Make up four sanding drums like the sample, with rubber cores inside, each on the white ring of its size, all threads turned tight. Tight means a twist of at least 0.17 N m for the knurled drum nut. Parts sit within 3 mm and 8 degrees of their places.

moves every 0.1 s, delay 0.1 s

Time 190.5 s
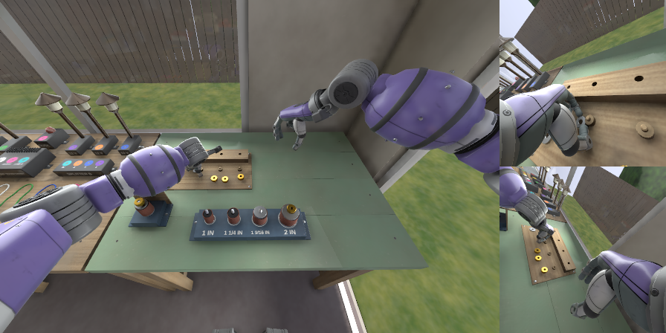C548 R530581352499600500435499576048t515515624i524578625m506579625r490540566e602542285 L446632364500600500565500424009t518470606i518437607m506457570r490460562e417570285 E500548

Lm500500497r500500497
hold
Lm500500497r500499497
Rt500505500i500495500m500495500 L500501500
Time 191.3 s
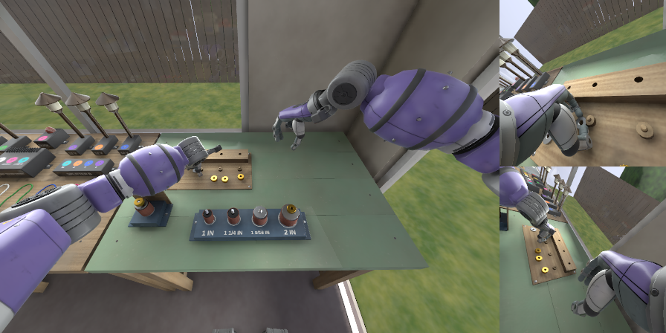C548 R529582352499600500435499576039t515519624i524574625m506574625r490540566e602543285 L446630363500600500564500423009t518470606i518437608m506457564r490459557e416569285 E500548

R489511501500495500500t500504500i500498500m500498500r500500499 L506483488499509500500
R486513501500495500500t500501500r500500501 L509482482499514500500
R484515500500494500500t500503500i500499500r500499500 L510482477500517500500
R482518500500493500500t500507499i500497500m500496499r500500498 L511484474500519500500
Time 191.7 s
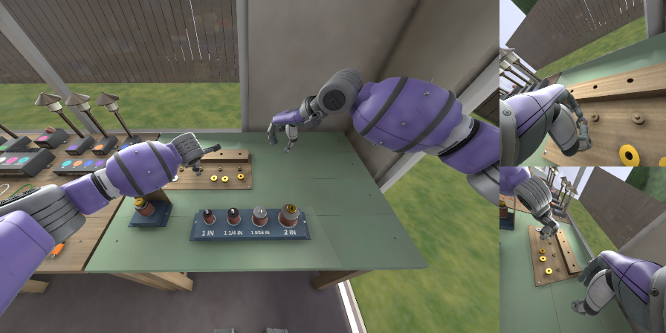C548 R524587352499600500429499571034t515522624i524571625m506571625r490540566e598546288 L449622357499600500551500414009t518470607i518437608m506456563r490458556e408566281 E500548

R481519501500492500500t500501500i500500501m500499500r499500500 L511486474499519499500e478489486
R481520502501492500500i500499500r500500501 L512488474499519499500e480488487
R480520501501492500500m500502501 L512489474500519500500
R480520500500493500500 L512490474500519500500
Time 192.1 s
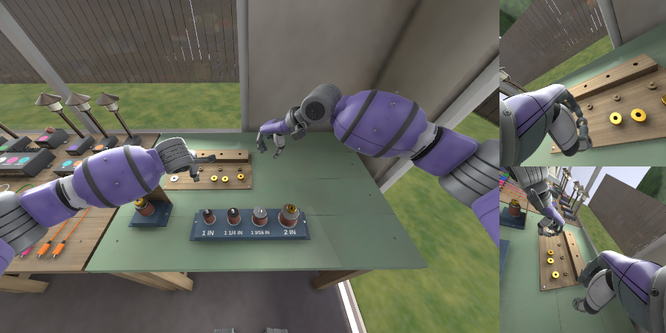C548 R516596353499600501421499562031t515524624i524570625m506569625r490540566e591550291 L454616346500600500525500403009t518470607i518437608m506456563r490458556e399562275 E500548

R480520501500493500500 L511490474499519500500
R480520501500492500500 L511491475499519500500
R480519501500492500500 L511492475499519499500
R481519501500492500500 L512492474499519499500
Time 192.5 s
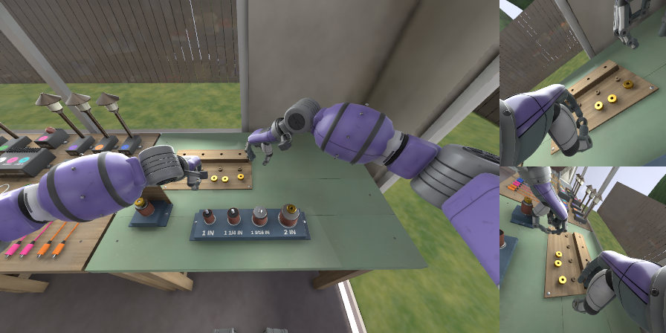C548 R507604353499600500414499552032t515524624i524570625m506570626r490540566e583555294 L459612335499600500496500400009t518470607i518437608m506456563r490458556e393558269 E500548

R481519501500492500500 L512492474500519500500
R482518501501493500500 L512493474500519500500
R483517501501494500500 L512494474499520500500
R486514501500495500500 L511494474499520499500
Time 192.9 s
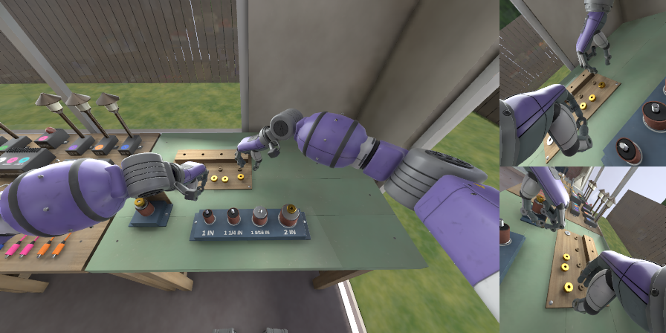C548 R499613354500600500409499542032t515524624i524570625m506570626r490540566e575559296 L465609323499600500467500406009t518470607i518437608m506456563r490458556e389555265 E500548

R489511501500495500500 L511495475500518499500e492489493
R490510500500496500500 L511497477500517500500
R492508500500497500500 L509498481500514500500
R494506500 L506500486499511500500
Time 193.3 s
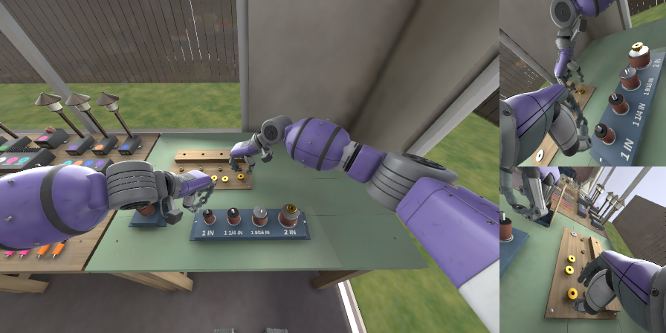C548 R494617354500600500407500536032t515524624i524570625m506570626r490540566e570561297 L469607313500600500443500418009t518470607i518437608m506456563r490458556e386552262 E500548

R497504500500499500500e497499501 L504503491499507500500
R498502500e499498501 L502503495
Re500499501 L501502498500501499500
hold
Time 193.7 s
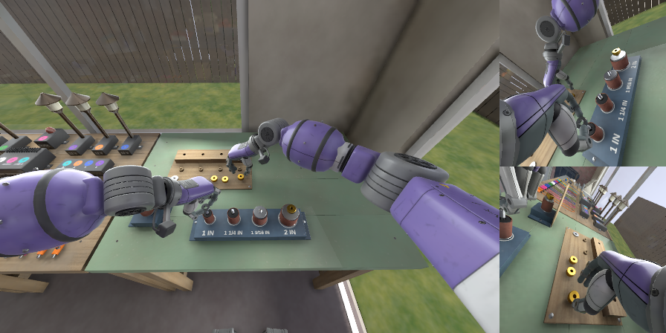C548 R492619354500600500406500534032t515524624i524570625m506570626r490540566e569561298 L471607309500600500436500423009t518470607i518437608m506456563r490458556e386552262 E500548

hold
hold
R501501500
R502502500 L499502500500500501500
R502504500 L499503500
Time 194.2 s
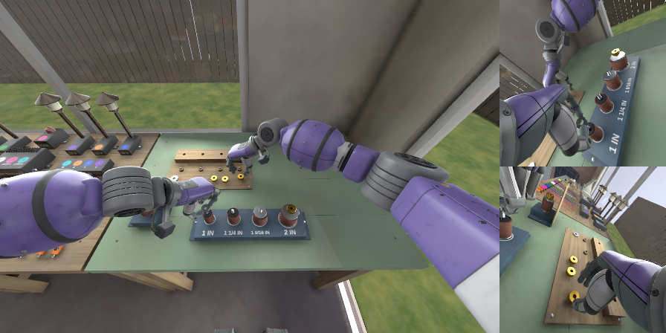C548 R492619354500600500406500534032t515524624i524570625m506570626r490540566e569561298 L471607309500600500436500423009t518470607i518437608m506456563r490458556e386552261 E500548

R501505500 L500504500
R500505500 L500504501
R500505500 L500504501
R500506500 L500503500t499497498i501506497m500499500r500499500
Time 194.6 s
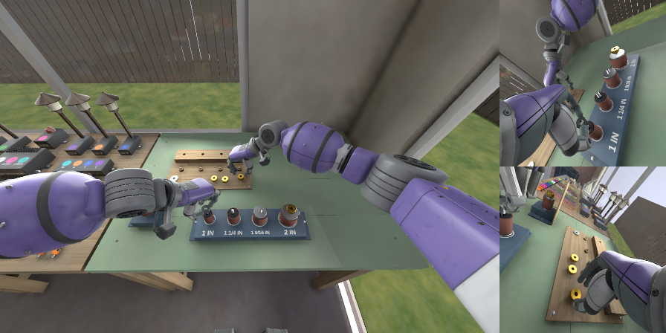C548 R493621354500600500406500534032t515524624i524570625m506570626r490540566e569562297 L470609309499600500436500423009t518470607i518437608m506456563r490458556e386552261 E500548

R500506500 L500503499
R500505500 L500503500
R500505500 L500503500
R500506500 L500503500
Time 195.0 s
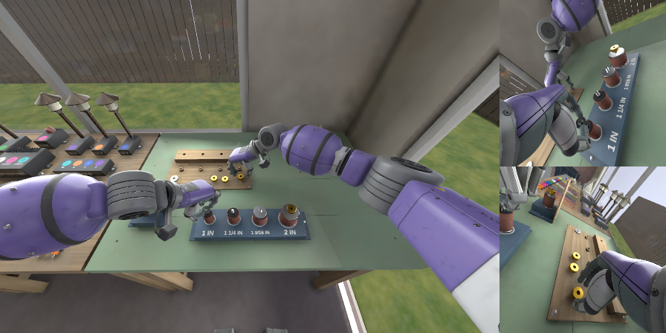C548 R493623354500600500406500534032t515524624i524570625m506570626r490540566e568563297 L471610309499600500436500423010t517470607i518437608m506455563r490457556e386553261 E500548

R500506500 L500504500
R500505500 L500505500
L500505500
R500501500t500505500i500496500m500494500 L500505500
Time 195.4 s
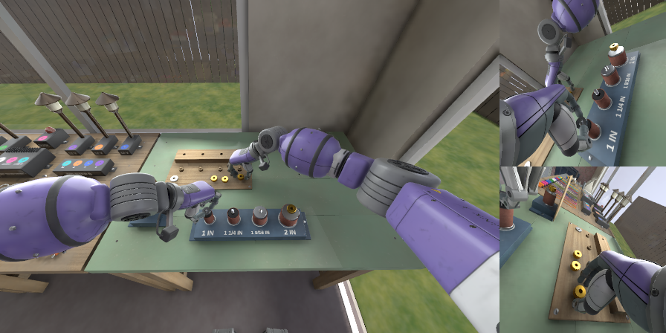C548 R493625354500600500406500534032t515524624i524570625m506570626r490540566e568564296 L471612309499600500436500423010t517470607i518437608m506455563r490457556e386554261 E500548

L500505500
Rt500505500i500496500m500494500 L500504500
Rt500505500i500496500m500495500 L500503500
Ri500496500
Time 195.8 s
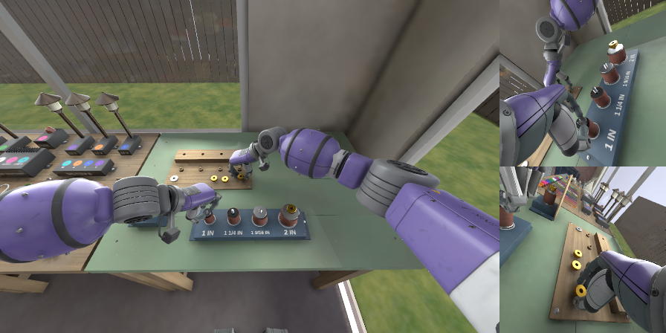C548 R493626354500600500406500534022t515528624i524566625m506565626r490540566e568564296 L471614309499600500436500423010t517470607i518437608m506455563r490457556e386554261 E500548

Rt499500500i500498500m500499499 L500501500
Rt500504498m500497498r500500499
Rt500509497i499498499m500495498r500500497
hold
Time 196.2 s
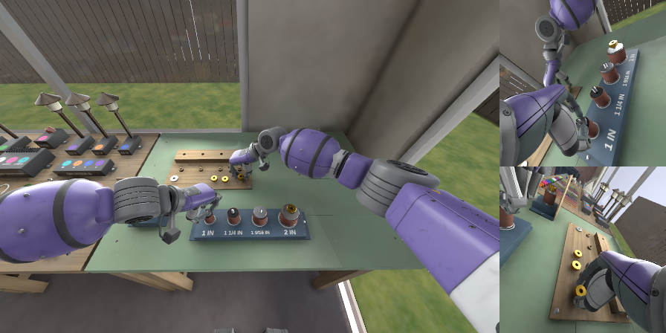C548 R493626354500600500406500534020t515528625i524564625m506563625r490540566e568564296 L471614309500600500436500423010t517470606i518437608m506455563r490457556e386555261 E500548

Rt501511497i499496498m500494498r500500497 Lt500499500i501503499
R500499501t501511497r500500497 L500501500500501500500t500500501i500501500
R500497500t501512497i500495499m500493497r500500497 Lt500501500i500499500
R500495500r500500497 L499500500500501500500t500502500i500498500
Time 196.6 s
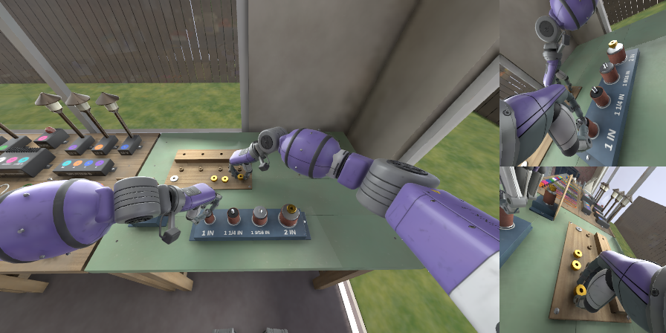C548 R493625354500600500406500534018t516530624i523564625m507563625r490540562e568564297 L471614309499600500435500424010t517470607i518437608m506455563r490457556e386555261 E500548

R500495499r500501497 L500497500t500503501i500497500
R500494498 L500492500t500504500i500497500
R502493496t500511497r500501498 L500486500t500505500i499495500m500501505r500502504
R503492494 L500480500t499506499i499494499m500500506r500503506
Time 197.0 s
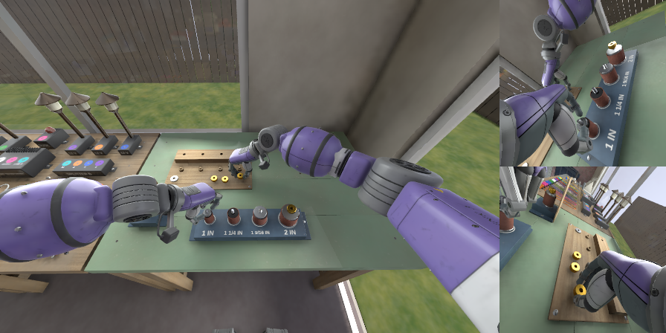C548 R493623353500600500406500534018t516530624i524564625m507563625r490541559e568563297 L471613309499600500435500424014t517473607i518434608m506455563r490457556e386554261 E500548

R503492491500501500500r500501498 L498481502500498500500i499495500m500500506r500503507
R504491489 L495488506500494500500m500500505r500501506
R504490488500501500500 L491494510500490500500m500501505
R505490486500502500500r500501499 L487497513500486500500m500501504
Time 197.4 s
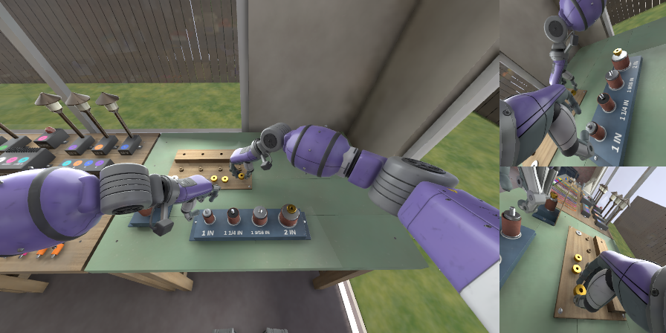C548 R495619349500600500406500535018t516530624i524563625m507563625r490542556e575562295 L469606311500600500439500420023t516479606i517428608m506455571r490460564e385551261 E500548

R506489484500502500500e518493495 L485499515500483500500r500500501
R506489483500502500500 L485501516500483500500
R507489482 L484502517500482500500
R507491481499502500500 L484503517500482500500
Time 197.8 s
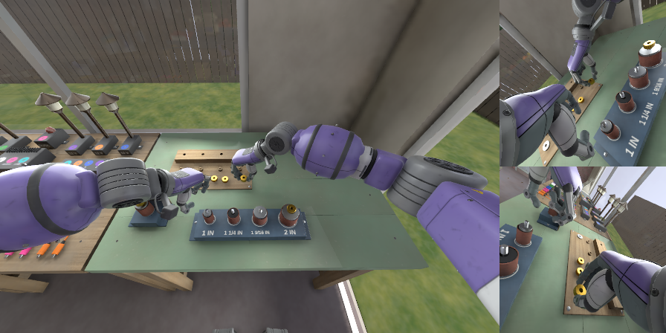C548 R497615342500600501408499538018t516530624i524563625m507563625r490543556e582560293 L462606317500600500461500408023t516479606i517428608m506456574r490460566e385552261 E500548

R507491482 L484502516500482500500
R506491482500502500500 L484503516500482501500e502501505
R506491482500502500500 L484504517500482501500
R507491482500502500500 L483504517501482500500
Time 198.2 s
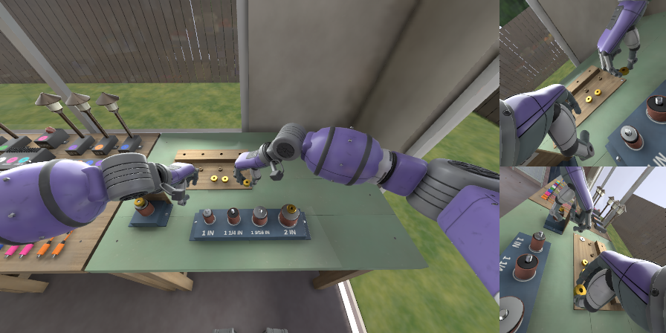C548 R500611334500600501409499541018t516530624i524563625m507563625r490543556e589558290 L455607325500600499488499401023t516479606i517428608m506456574r490460566e387553263 E500548

R507491482499502500500 L484504517501482500500
R507491481499502500500 L484505517500481501500
R507492482500502500500 L484505516500482501500
R507492482500502500500 L484505516500482500500
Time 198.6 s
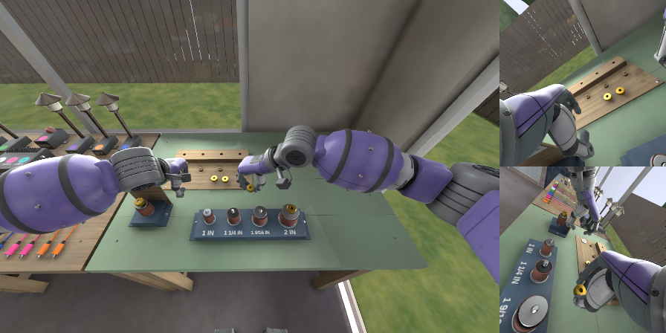C548 R503607327500600501410499544018t516530624i524563625m507563625r490543556e593558287 L449609331500600500512500401023t516479606i517428608m506456574r490460566e389555265 E500548

R507492482500502500500 L484506516500482500500
R506493482499502500500 L484507517500482501500
R506494483499502500500e510495494 L484507517501482501500e509504510
R506495485 L484507517501482500500
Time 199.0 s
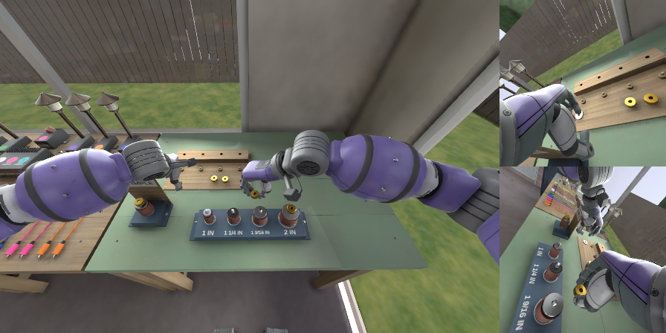C548 R506604319499600501411499546018t516530624i524563625m507563625r490543556e598557284 L442611338500600499539499408023t516479606i517428608m506456574r490460566e392558269 E500548

R505496486500501500500 L484507516500482500500
R504497488500501500500 L484509516500483501500
R504498489500501500500 L484510517500482501500
R503499491499501500500 L485511516500483500500
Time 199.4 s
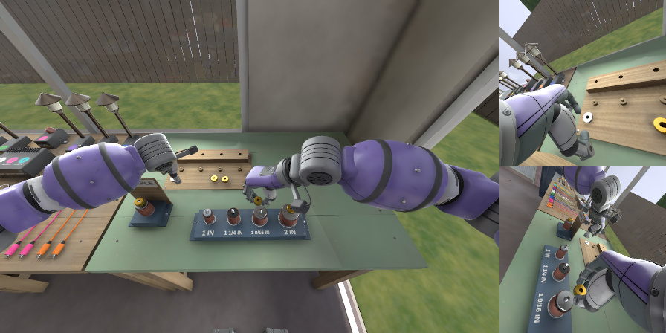C548 R508602313500600501412499548018t516530624i524563625m507563625r490543556e602556280 L434615347500600499565500424023t516479606i517428608m506456574r490460566e398561274 E500548

R503500492 L486512514501484500500
R502500494500501500500 L488513512501487500500
R502501496 L491512509500491501500
R501502498 L495511505500495501500
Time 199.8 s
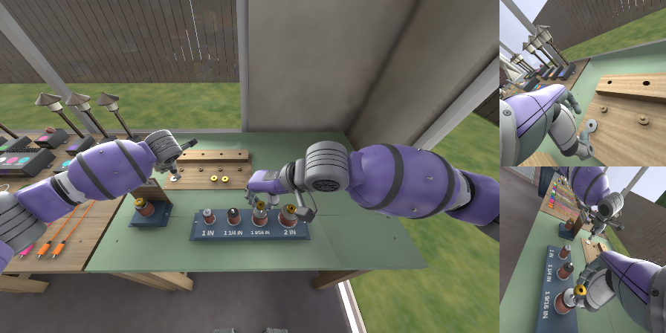C548 R509602310500600500413499550018t516530624i524563625m507563625r490543556e603556279 L429620352500600500579500439023t516479606i517428608m506456574r490460566e402564277 E500548

L498508502500498500500
L499503500500499500500
hold
hold
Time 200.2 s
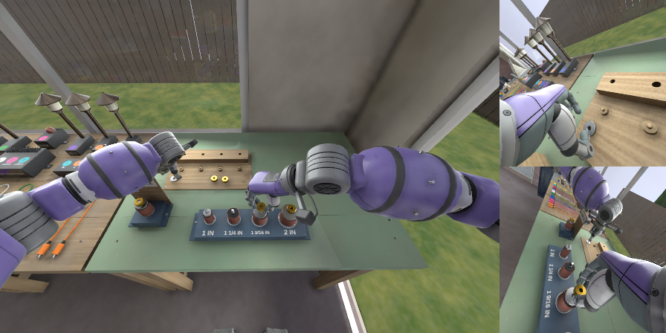C548 R510602309499600500413499550018t516530624i524563625m507563625r490543556e604556279 L427623353500600499582500443023t516479606i517428608m506456574r490460566e404565278 E500548

hold
R500501500t499510498m499494498 L500501500
R500502501 L500503500501500500500
R500503501t499508498i499496499m499495498 L501504500
R500504501 L501504501
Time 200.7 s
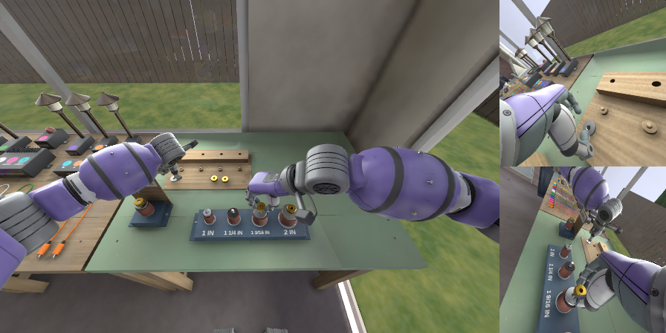C548 R510603309500600500413499550018t515530624i524563625m506563625r490543556e604556278 L427624353500600500582500443023t516479606i517428608m506456574r490460566e404565278 E500548

R500504500t500508498i499497499 L500504501
R500504500500501500500 L500505500
R500503500t500508498m500496499 L500505500
R500503500 L500505500e499499501
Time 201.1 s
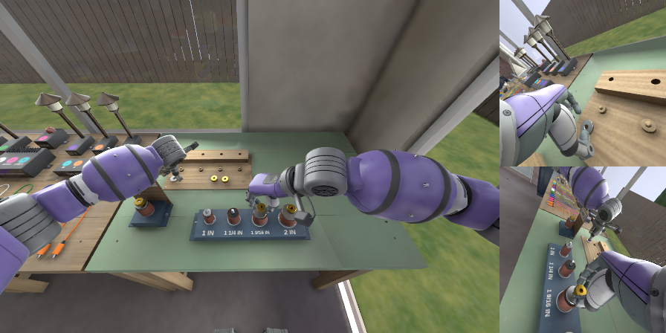C548 R510605309500600500414500550018t515530624i523563625m506563625r490543556e603557278 L427626354500600500582501443023t516479606i517428608m506456574r490460566e405566278 E500548

R500503500 L500505500e499498501
R500503500t500506498i500498499 L500504500
R500502500t500504499m500497499r500500501 L500504500
R500503500r500500502 L500506500
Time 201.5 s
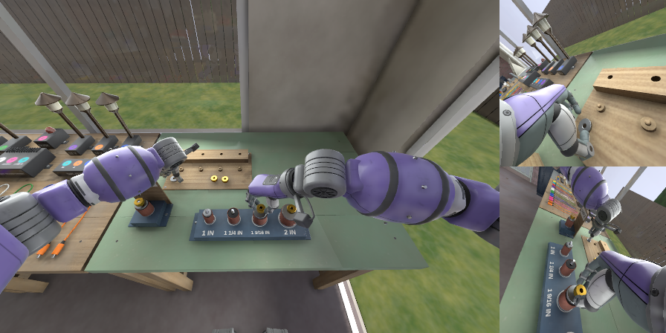C548 R510606309500600500414499550019t515530624i524564625m506563626r490543556e603558278 L427628353500600500582500443023t516479606i517428608m506456574r490460566e405566278 E500548

R500503500r500499502 L500505500
R500502500t500505499 L500505500
L500504500
L500503500
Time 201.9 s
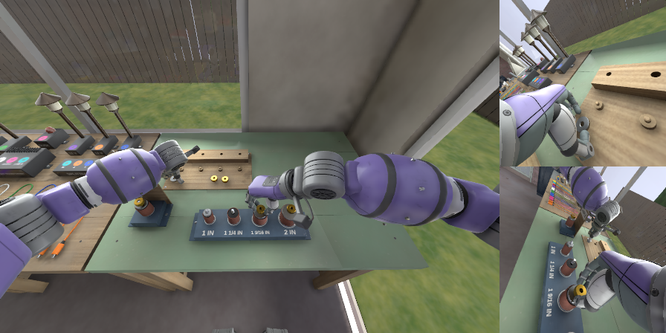C548 R509607309499600500414499550019t515530624i524563625m506563626r490542558e603558278 L427630354500600500582500443023t516479606i517428608m506456574r490460566e405567278 E500548

hold
R500501500
Rt500506499
Rt500505499
Rt500506499
Rt500507498i499497500m500496498 L500501500
Rr500501499 L500502500
L500502500
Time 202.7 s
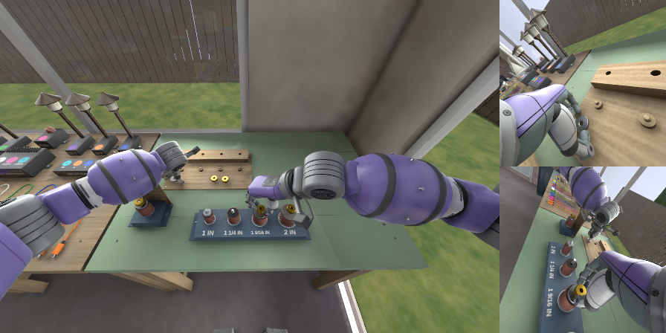C548 R509607309500600500414499550018t515530624i524563625m506563625r490542558e603558278 L427631353500600500582500443023t516479606i517428608m506456574r490460566e405567278 E500548

L500502500
Rr500500499 L500503500
L500503500
Rt500506499i500498499 Lt501495500i501505500
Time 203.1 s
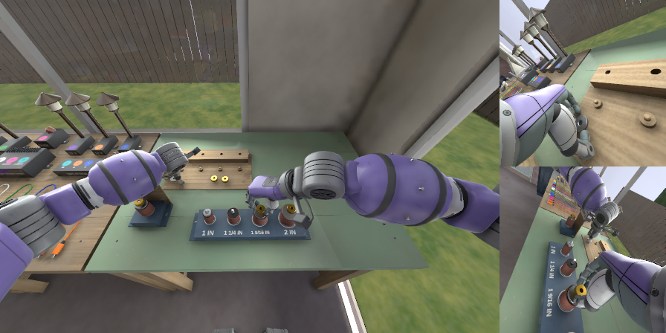C548 R509607309500600500414499550018t515530624i523563625m506563625r490543556e603558278 L427631354500600501582501443023t516479606i517428607m506456574r490460566e406568278 E500548

Rt500505499m501497499r500500501
hold
Rt500507498 Li500504500
Ri499497499m500496499 Li500504501
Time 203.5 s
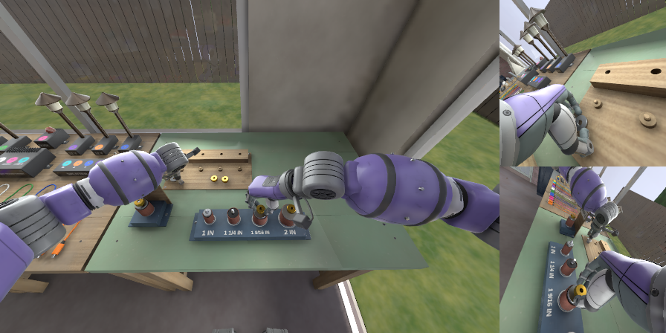C548 R509607309500600500414499550019t515530624i524564625m507563625r490543557e603558278 L427632354500600501582501443016t517475606i518432607m506456574r490460566e406568278 E500548

Rr500500499 L500503500t500498501i500504501
Lt500501500i500501500
Lt500498499i500502499m500500498r500500499
L500502499t500496498i500503498m500500497r500500497
Lm500500497
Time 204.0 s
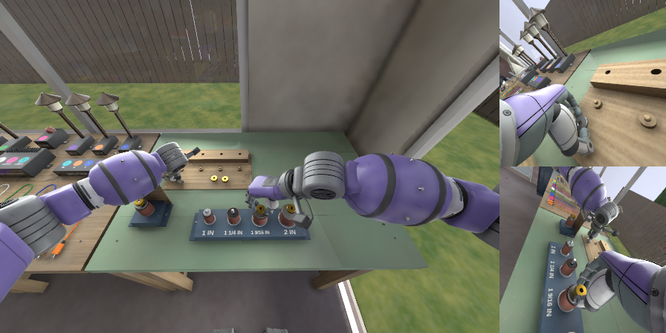C548 R509607309500600500414499550018t515530624i523564625m507563626r490543556e603558278 L427632354500600501582501443015t517475606i518434607m506456573r490460566e406568278 E500548

L500502500t500496499i501505499m500500497r500500497
Lm500500497r500500497
Rt500506499
Lm500500497r500500497
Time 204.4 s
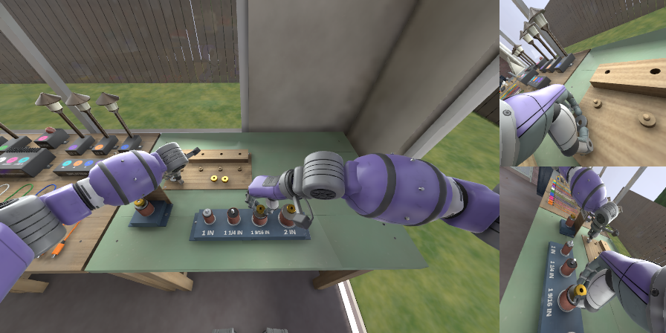C548 R509607309500600500414499550018t515530624i523564625m507563626r490543556e603558278 L427631354500600501582501443014t517474606i518434607m506456569r490460561e406568278 E500548

L500503500
Rt500507498 Lm500500497r500499497
hold
Rt500504499i500498500m500498499 L500501500m500500497r500499498
Rt500500501i500499500m500499500 L500498500
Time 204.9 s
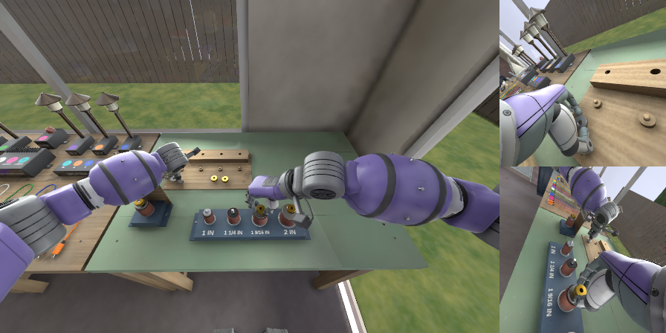C548 R509607309500600500414499550018t515530624i523564625m507563626r490543556e603558278 L427631354500600501582501443014t517474606i518433607m506456565r490459557e406568278 E500548

R500501500500501500500t500499500i500501500m500501500 L500494500m500499498r500499499
Rt500498500i500502500m500502500 L500490499500501500500
R500499500t500498500i500503500m500503500 L504485496500503500500
R500496500t500497500i500503500m500503500 L511479492500507500500
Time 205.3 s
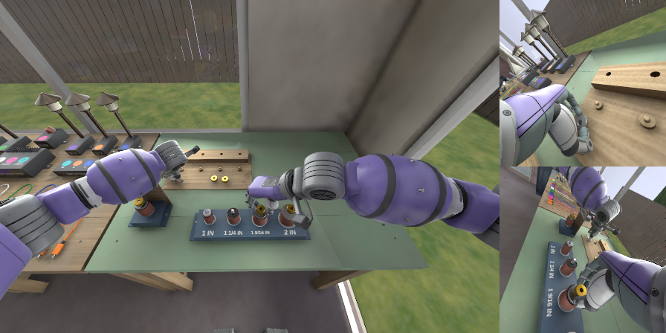C548 R509607309500600500414500551021t515528624i524565625m507564626r490543556e603559278 L428629353500600500582501442015t517474607i518434608m506455563r490458556e405567278 E500548

R500491500t500496500i500505500m500506500r500499504 L519476487500511500500
R500488500i500503500r500499505 L525478482500515500500
R499488502m500503500r500499505 L529481480500518500500
R497489505t500499500r500499505 L530484479499518500500e492492496
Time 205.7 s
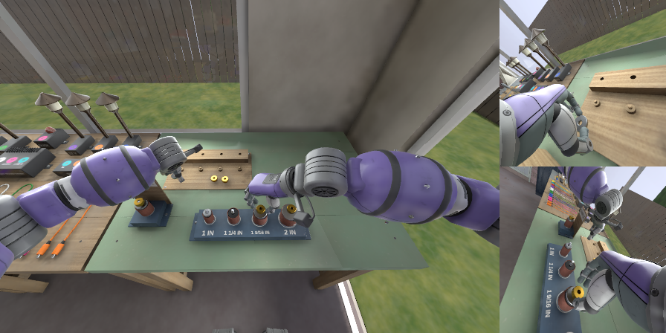C548 R509604309499600500414499551030t515524625i524570625m507570626r490542559e603557278 L435619348500600501571501430015t517474607i518434608m506455563r490458556e401564275 E500548

R494490511r500499505 L530487478499518500500
R490491517 L530488479499519500500
R487492523 L530491478499519500500
R484492527e481494519 L530491478500518500500
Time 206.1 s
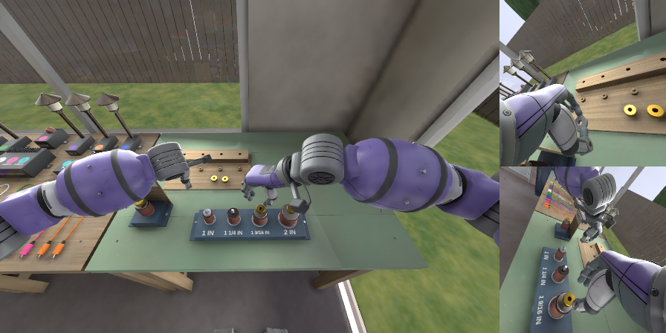C548 R506599315500600500414499551032t515524624i524570625m507571626r490541565e598555284 L450613337499600501546501411015t517474607i518434608m506455563r490458556e398562274 E500548

R483493530 L530492479500518500500
R482494532 L531492478499519499500
R482495531 L531494478499519499500e502498503
R482495531 L530494479500518500500e503499505
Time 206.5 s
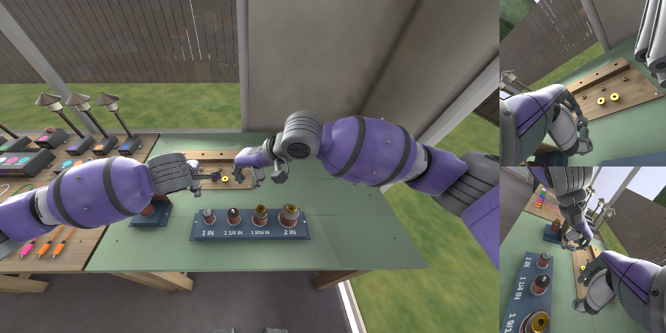C548 R499596328500600500414500551032t515524624i524570625m507571626r490541566e589553292 L463609328500600500520500402015t517474607i518434608m506455563r490458556e398562274 E500548

R482496531501499500500 L530495479500518500500e505501506
R482497531 L531496478499519500500
R484497528 L530496479499518500500
R486497525 L529497479500518499500
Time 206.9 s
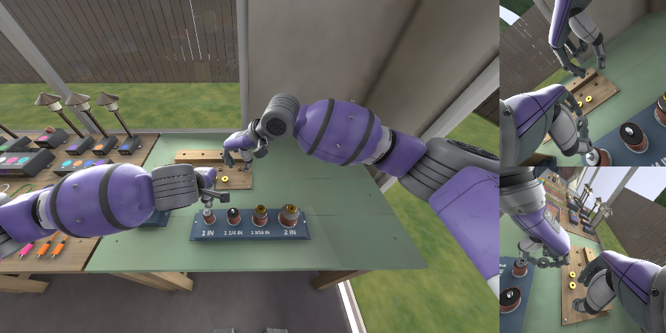C548 R491594341500600500413500550032t515524624i524570625m507571626r490541566e578552298 L477607318499600501492500400015t517474607i518434608m506455563r490458556e401563277 E500548

R488498520 L527499481500516499500
R490499516 L523501484500514500500
R493499512 L517503488499510500500
R496499508 L510504493499506500500
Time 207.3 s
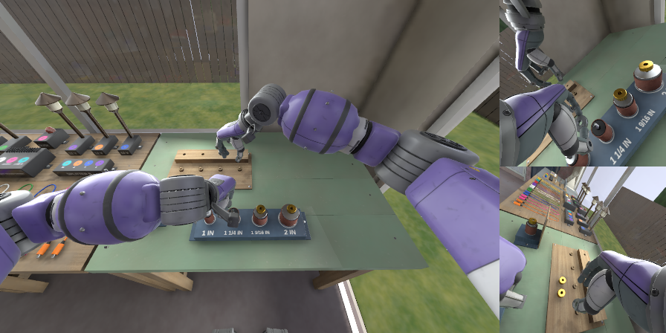C548 R486594349500600500413500550032t515524624i524570625m507571626r490541566e572551300 L487607311500600501471501404015t517474607i518434608m506455563r490458556e404564279 E500548

R497500504500500500500 L505503496500503500500
R499500502
hold
hold
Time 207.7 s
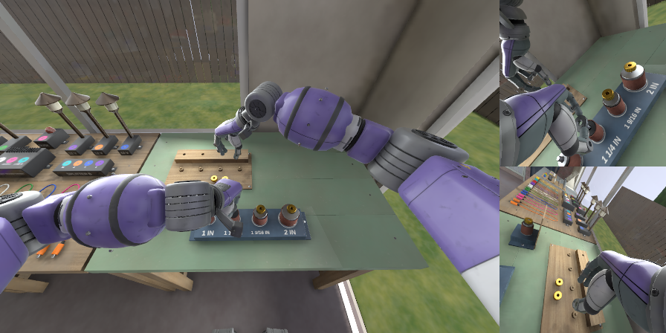C548 R485593351500600500413500550032t515524624i524570625m507571626r490541566e569551301 L489608309499600501466500406015t517474607i518434608m506455563r490458556e405565279 E500548

hold
L500501500
L501502501499500499500
L501504501
L500505500
L500505500
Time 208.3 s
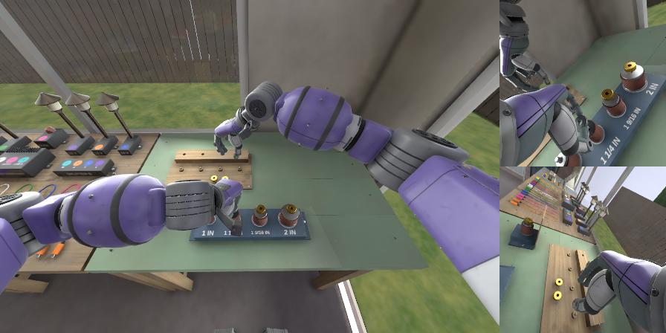C548 R485593351500600500413500550032t515524624i524570625m507571626r490541566e569551301 L490609309500600500466500406015t517474607i518434608m506455563r490458556e405566278 E500548

L500504500
L500503500e499498501
L500503500
L500503500
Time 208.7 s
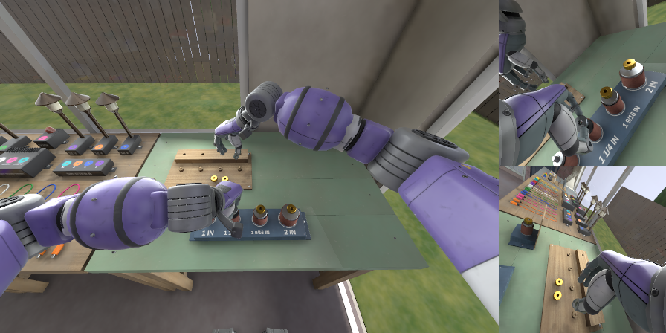C548 R485593351500600500413500550032t515524624i524570625m507571626r490541566e569551301 L490610309500600500466500406015t517474607i518434608m506455563r490458556e405566278 E500548

L500504500
L500505500
L500505500
L500505500
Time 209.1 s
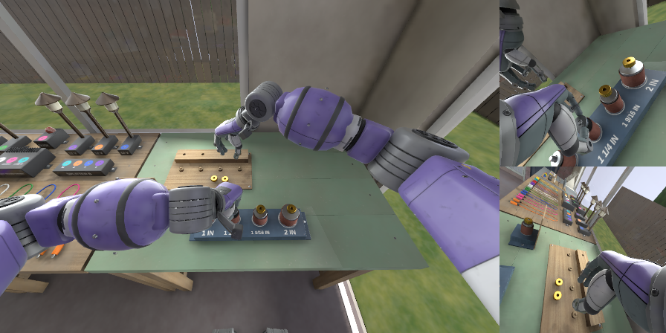C548 R485593351500600500413500550032t515524624i524570625m507571626r490541566e569551301 L490612309500600500466500406015t517474607i518434608m506455563r490458556e405567278 E500548

L500505500
L500505500
hold
L500502500
